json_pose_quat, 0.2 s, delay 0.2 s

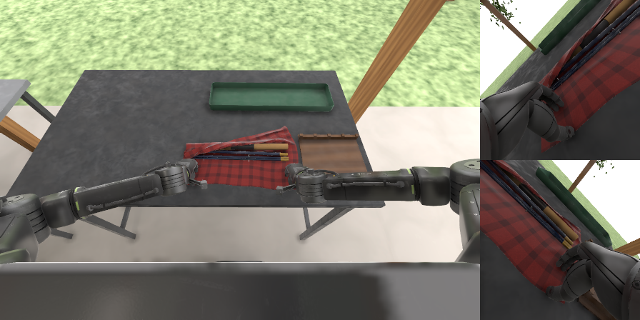R 424 -173 13, 0 0 -100, 100 -1 0, 38, tips 12 14 105, 18 65 106, 3 65 105, -11 65 103, -23 67 92. L 442 164 12, 0 0 -100, -100 0 0, 38, tips 12 -14 105, 18 -65 105, 3 -64 105, -11 -64 103, -23 -67 92. Base. Head 0 59. Camera 120 0 664, 51 0 -86, 0 -100 0
{"right": {"position": [0.424, -0.173, 0.013], "rotation": [0.001, 0.710, 0.704, 0.001], "gripper": 0.038, "thumb": [0.012, 0.014, 0.105], "index": [0.018, 0.065, 0.106], "middle": [0.003, 0.065, 0.105], "ring": [-0.011, 0.065, 0.103], "little": [-0.023, 0.067, 0.092]}, "left": {"position": [0.442, 0.164, 0.012], "rotation": [0.001, 0.706, -0.708, 0.001], "gripper": 0.038, "thumb": [0.012, -0.014, 0.105], "index": [0.018, -0.065, 0.105], "middle": [0.003, -0.064, 0.105], "ring": [-0.011, -0.064, 0.103], "little": [-0.023, -0.067, 0.092]}, "base": [0.000, 0.000, 0.000], "head": [-0.001, 1.030]}

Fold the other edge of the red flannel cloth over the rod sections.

{"right": {"position": [0.459, -0.170, 0.056], "gripper": 0.046, "thumb": [0.012, 0.010, 0.105], "index": [0.018, 0.069, 0.106], "middle": [0.003, 0.069, 0.105], "ring": [-0.011, 0.069, 0.103], "little": [-0.023, 0.070, 0.092]}, "left": {"position": [0.442, 0.164, 0.011], "rotation": [0.001, 0.706, -0.708, 0.000], "thumb": [0.013, -0.014, 0.105], "middle": [0.003, -0.065, 0.105]}}
